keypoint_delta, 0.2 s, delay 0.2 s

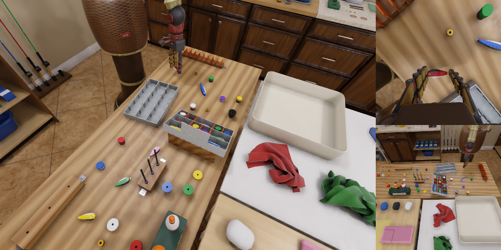R -37 642 883, 0 100 0, 51 0 -86, 60. Base. Camera 707, 4 81 59, 100 -5 0

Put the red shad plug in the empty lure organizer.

R459481409521500503479500497 B500500500
